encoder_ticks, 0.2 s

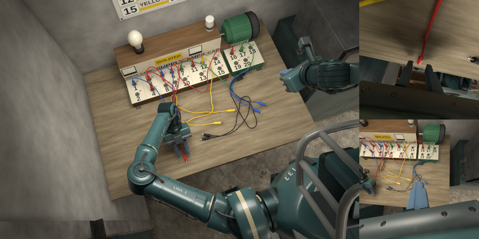R joints 149 26 -105 109 -67 76 63, 400 -41 1260, 53 8 -84, 26 -96 7, 0. L joints 90 53 -115 88 -65 99 33, 352 321 895, -65 -3 -76, 4 -100 1, 28. Torso joints 411. Base. Camera 80 329 2051, 34 -3 -94, -30 -95 -8
3745,2340,858,3292,1287,2910,2770,0,3073,2651,742,3045,1305,3172,2427,28,411,0,0,2048

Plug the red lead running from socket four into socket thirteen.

3745,2340,858,3292,1287,2910,2770,0,3051,2652,739,3044,1298,3148,2430,28,411,0,0,2048
